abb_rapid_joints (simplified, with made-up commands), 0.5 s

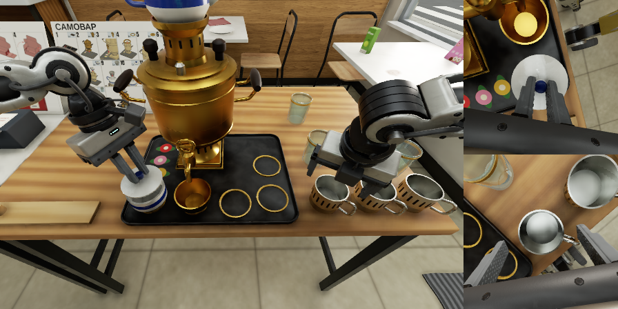R joints 117 52 -125 130 -101 74 109, 376 -222 95, 22 -13 -97, -52 -85 0, 98. L joints 86 58 -86 113 -79 85 -65, 383 194 113, -12 -22 -97, -87 49 0, 17. Torso joints 346. Base. Head 0 46. Camera 120 0 440, 69 0 -72, 0 -100 0
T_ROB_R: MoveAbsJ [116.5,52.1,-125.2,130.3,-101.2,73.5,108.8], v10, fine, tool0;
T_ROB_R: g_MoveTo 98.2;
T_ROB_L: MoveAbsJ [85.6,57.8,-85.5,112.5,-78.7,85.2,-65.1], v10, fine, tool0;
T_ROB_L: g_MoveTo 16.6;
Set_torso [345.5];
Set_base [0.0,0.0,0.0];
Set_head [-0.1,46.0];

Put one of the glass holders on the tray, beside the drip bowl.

T_ROB_R: MoveAbsJ [107.7,52.0,-124.6,127.5,-108.9,71.5,109.3], v100, fine, tool0;
T_ROB_R: g_MoveTo 59.2;
T_ROB_L: MoveAbsJ [82.8,57.5,-87.2,111.7,-81.4,82.9,-66.0], v60, fine, tool0;
T_ROB_L: g_MoveTo 0.2;
Set_base [0.2,0.1,0.0];
